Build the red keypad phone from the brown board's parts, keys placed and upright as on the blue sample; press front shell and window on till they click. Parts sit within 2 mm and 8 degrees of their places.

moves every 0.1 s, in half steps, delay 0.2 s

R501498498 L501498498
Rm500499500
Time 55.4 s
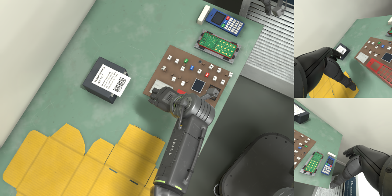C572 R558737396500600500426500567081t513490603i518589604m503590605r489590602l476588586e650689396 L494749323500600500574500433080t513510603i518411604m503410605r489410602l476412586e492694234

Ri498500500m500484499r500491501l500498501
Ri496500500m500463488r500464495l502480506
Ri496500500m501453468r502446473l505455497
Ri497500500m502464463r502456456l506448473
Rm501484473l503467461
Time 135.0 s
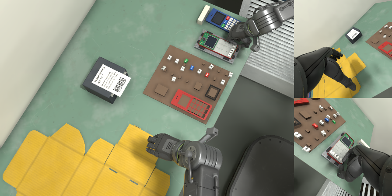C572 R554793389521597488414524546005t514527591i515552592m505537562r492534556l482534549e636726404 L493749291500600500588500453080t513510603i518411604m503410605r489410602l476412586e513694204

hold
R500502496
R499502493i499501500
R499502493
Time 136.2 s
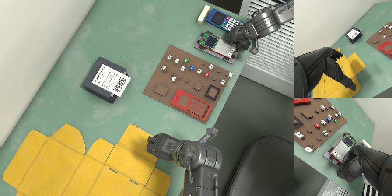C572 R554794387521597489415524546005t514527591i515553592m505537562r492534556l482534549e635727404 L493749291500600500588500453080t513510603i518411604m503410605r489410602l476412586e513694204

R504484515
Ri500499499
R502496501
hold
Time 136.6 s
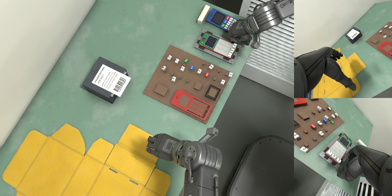C572 R554791390521597488415524546005t514527591i515552592m505537562r492534556l482534549e637725404 L493749291500600500588500453080t513510603i518411604m503410605r489410602l476412586e513694204

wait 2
R506504501
R510508503
R516514503
R516518503
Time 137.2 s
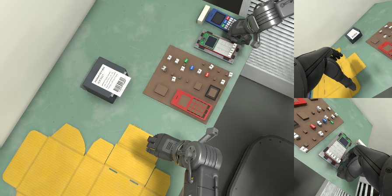C572 R555791391521597488415524546005t514527591i515552592m505537562r492534556l482534549e637725404 L493749291500600500588500453080t513510603i518411604m503410605r489410602l476412586e513694204

R513520502
R506516501
R501510498
R498504495
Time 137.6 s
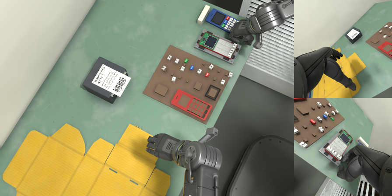C572 R557794391521597489415524546005t514527591i515552592m505537562r492534556l482534549e639726403 L493749291500600500588500453080t513510603i518411604m503410605r489410602l476412586e513694204

R497500492
R498498490
R497498492
R499500493
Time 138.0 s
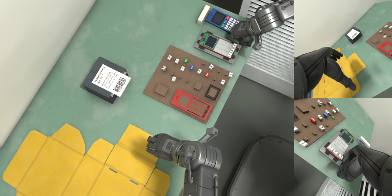C572 R557795391521597489415524546005t514527591i515552592m505537562r492534556l482534549e638726403 L493749291500600500588500453080t513510603i518411604m503410605r489410602l476412586e513694204

R498500495
hold
hold
R501498498
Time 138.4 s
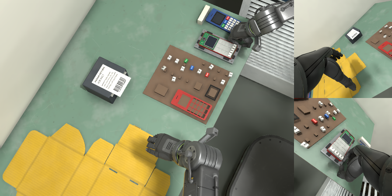C572 R556796390521597489415524546005t514527591i515552592m505537562r492534556l482534549e638726403 L493749291500600500588500453080t513510603i518411604m503410605r489410602l476412586e513694204

R503494499
R503488499
R503480499
R503476499
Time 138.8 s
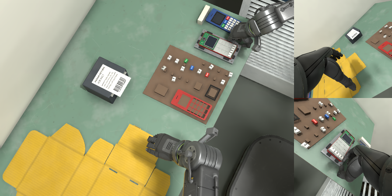C572 R556795390521597489415524546005t514527591i515552592m505537562r492534556l482534549e637726403 L493749291500600500588500453080t513510603i518411604m503410605r489410602l476412586e513694204

R501480498
hold
hold
hold
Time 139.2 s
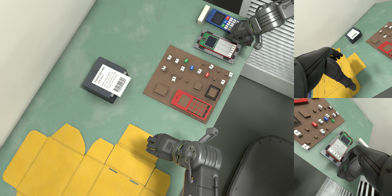C572 R556792390521597489414524546005t514527591i515552592m505537562r492534556l482534549e638725403 L493749291500600500588500453080t513510603i518411604m503410605r489410602l476412586e513694204

R488494497501498503500
R473492492502496505500
R451490487505492509500e461500503
R431490482506488512500
R410492479507488514500
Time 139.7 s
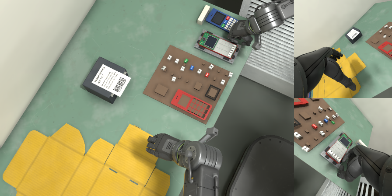C572 R554791389520597489414523545005t514527591i515552592m505537562r492534556l482534549e637726404 L493749291500600500588500453080t513510603i518411604m503410605r489410602l476412586e513694204

R395494474506486516500
R387496473506488516500
R385498472506488516500
R385502472506488516500
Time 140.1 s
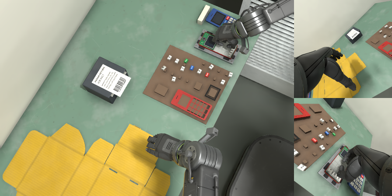C572 R539790386514599493409515539005t514527591i515552592m505537562r492534556l482534549e625727404 L493749291500600500588500453080t513510603i518411604m503410605r489410602l476412586e513694204

R387504473506486516500e406516473
R392508475506486516500e413514469
R400512477506488516500
R420516482507490514500
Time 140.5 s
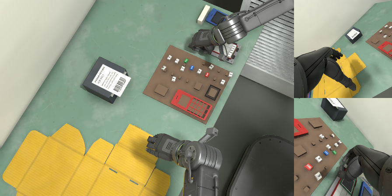C572 R521790382507600497406507533005t514527591i515552592m505537562r492534556l482534549e608731400 L493749291500600500588500453080t513510603i518411604m503410605r489410602l476412586e513694204

R440518487506492512500
R464516492503494508500
R482514496
R494510499
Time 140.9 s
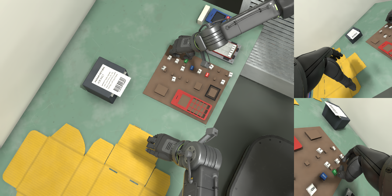C572 R502793379498600500403498526005t514527591i515552592m505537562r492534556l482534549e596733395 L492749291500600500588500453080t513510603i518411604m503410605r489410602l476412586e513694204

hold
hold
hold
R500506496
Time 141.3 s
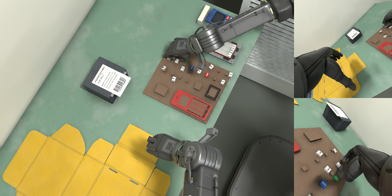C572 R499795378496600501403496524005t514527591i515552592m505537562r492534556l482534549e595735394 L493749291500600500588500453080t513510603i518411604m503410605r489410602l476412586e513694204

R499512493
R499514493
R502512496
R503508499
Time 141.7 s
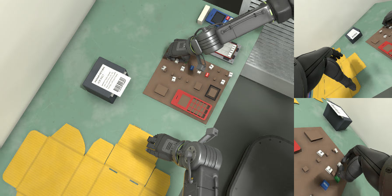C572 R499797378496600501403496524005t514527591i515552592m505537562r492534556l482534549e594735393 L493749291500600500588500453080t513510603i518411604m503410605r489410602l476412586e513694204

R503506499
hold
hold
hold
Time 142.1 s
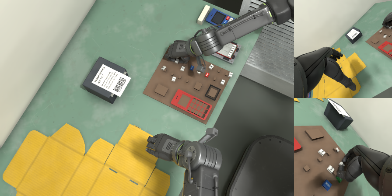C572 R499798378496600501403496524005t514527591i515552592m505537562r492534556l482534549e594736393 L493749291500600500588500453080t513510603i518411604m503410605r489410602l476412586e513694204

Rt501504500i501495500l501499501
hold
Rt500504500i500495500
Rt500499499i500499499
Rt500501498i500498498m500500498r500500498l500500499
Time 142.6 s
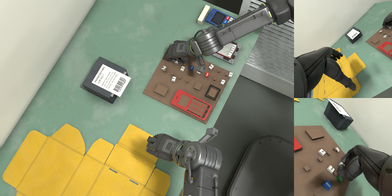C572 R499798377496600501403496524001t515529591i516549592m505537562r492534556l482533550e594737393 L493749291500600500588500453080t513510603i518411604m503410605r489410602l476412586e513694204

Rm500500497l500500498
R503496499t500503499i500498499r500500497
R503492499m500500497l500500498
R503484499r500500498
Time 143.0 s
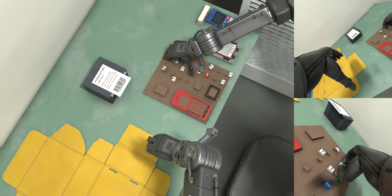C572 R499799377496600501403496524001t514529590i515548591m505537560r492534554l482533549e594737393 L493749291500600500588500453080t513510603i518411604m503410605r489410602l476412586e513694204

R503476499r500501498l500501499
R501476498t501502499l500501499
hold
R500492500
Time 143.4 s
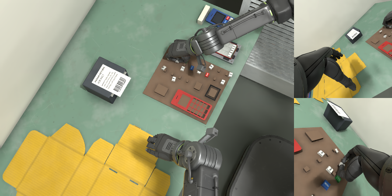C572 R499796377496600501403496524001t514529590i515548591m505537558r492534552l482533547e594736393 L493749291500600500588500453080t513510603i518411604m503410605r489410602l476412586e513694204

hold
hold
R503498499
R507494499
R515484501501504498500
